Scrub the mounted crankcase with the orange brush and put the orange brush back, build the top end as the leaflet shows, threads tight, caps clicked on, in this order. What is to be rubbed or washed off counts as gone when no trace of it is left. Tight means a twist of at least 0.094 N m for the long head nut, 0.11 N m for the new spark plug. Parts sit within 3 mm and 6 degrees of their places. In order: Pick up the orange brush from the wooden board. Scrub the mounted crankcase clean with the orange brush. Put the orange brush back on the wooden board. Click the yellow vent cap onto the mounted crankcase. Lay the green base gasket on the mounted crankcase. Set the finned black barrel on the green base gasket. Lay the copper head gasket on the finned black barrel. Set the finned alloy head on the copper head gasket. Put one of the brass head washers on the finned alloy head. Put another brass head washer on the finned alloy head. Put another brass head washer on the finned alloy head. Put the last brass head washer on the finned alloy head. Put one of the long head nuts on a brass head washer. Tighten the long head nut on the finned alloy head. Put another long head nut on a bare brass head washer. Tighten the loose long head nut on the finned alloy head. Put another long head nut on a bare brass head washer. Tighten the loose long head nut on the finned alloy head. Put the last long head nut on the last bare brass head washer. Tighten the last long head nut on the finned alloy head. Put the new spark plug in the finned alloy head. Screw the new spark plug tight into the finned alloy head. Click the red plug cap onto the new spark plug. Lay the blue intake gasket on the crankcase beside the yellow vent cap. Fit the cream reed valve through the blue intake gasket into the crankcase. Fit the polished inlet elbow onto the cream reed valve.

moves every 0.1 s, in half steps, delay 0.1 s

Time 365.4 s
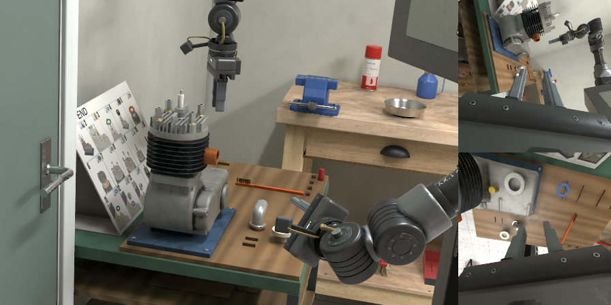C518 R505619700500600500482500598032e519522752 L537627568466509594547415525030e616573519

R567554582500512500500
R574552579500512500500e536534574
R582550576500512500500e541528574
R585546573500512500500e543530569
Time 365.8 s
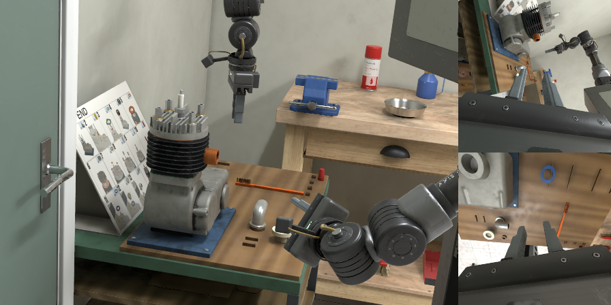C518 R519629715500600500491500600032e525529767 L537627568466509594547415525030e616573519

R587544572499512498500e552540577
R589544571499512498500
R589544571500514500500
R589544571500514500500e573540575
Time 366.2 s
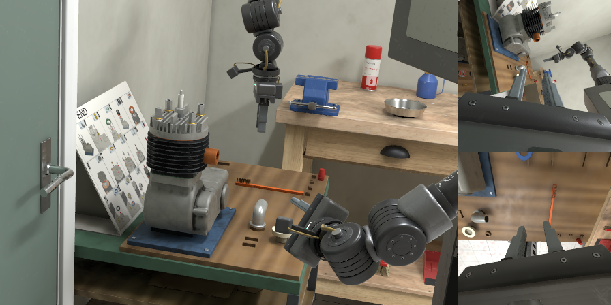C518 R536638729500600500499500600032e536536781 L537627568466509594547415525030e616573518

R589544573500512500500
R587544572500512500500
R589544571500512500500
R589544571500514500500
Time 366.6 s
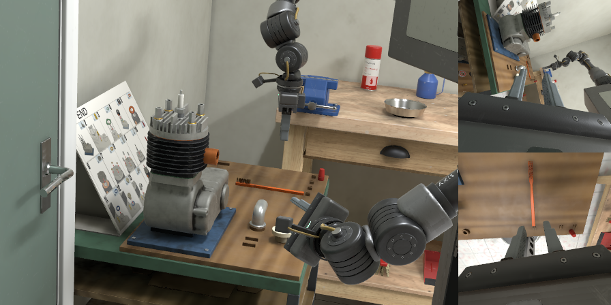C518 R553647743500600500508500600032e552542795 L537627568466509594547415525030e616573519

R589544571500512500500
R589546571500512500500
R589544571500512500500
R583542567500512500500
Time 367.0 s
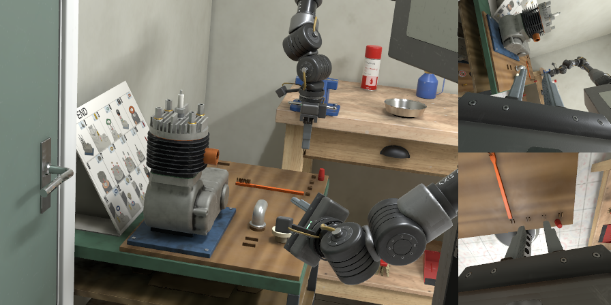C518 R570655757500600500516500599032e566541804 L537627568466509594547415525030e616573519

R572542561498512501500
R550538543498508501500
R529534526e506516500
R512528508e498522494
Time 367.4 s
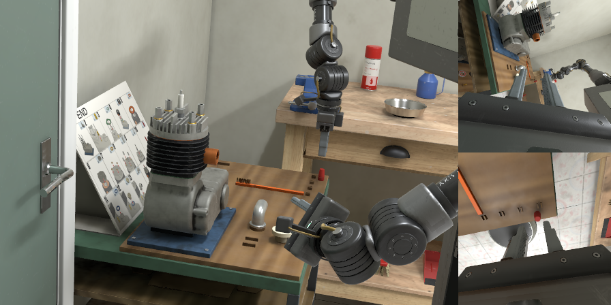C518 R580662766500600500521500598032e571541806 L537627568466509594547416525030e616573519

R505522502e496518495
R502512499e496512495
hold
hold
